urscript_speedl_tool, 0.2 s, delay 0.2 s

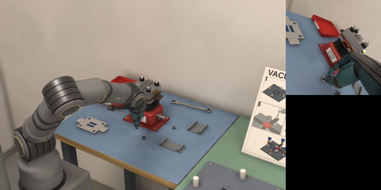R -52 954 1373, 0 100 0, 21 0 98, 2, tips 14 28 104, 14 49 105, 5 38 52. Camera 1847, -2 52 85, 100 4 0

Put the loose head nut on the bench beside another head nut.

speedl(in_tool([0.001, -0.006, 0.062, -0.01, 0.00, -0.01]), a=5)
rq_move(255)
set_thumb([0.000, 0.000, 0.000])
set_index([0.000, 0.000, 0.000])
set_middle([0.000, 0.000, 0.000])
